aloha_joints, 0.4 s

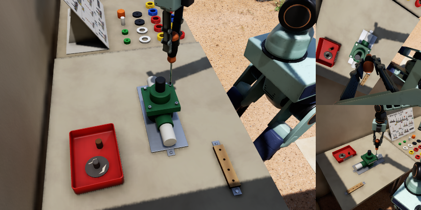R joints 57 9 51 111 -9 63 57, 424 -69 268, 0 -1 -100, -85 -52 0, 31. Torso joints 347. Base. Camera 726 516 717, -27 -62 -74, -92 40 1
[0.987, 0.164, 0.896, 1.935, -0.149, 1.107, 0.994, 0.22, 0.347, 0.000, 0.000, 0.000]

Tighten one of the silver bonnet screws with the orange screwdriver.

[0.896, 0.160, 0.786, 1.940, -0.133, 1.096, 1.882, 0.00, 0.346, 0.000, 0.000, 0.000]
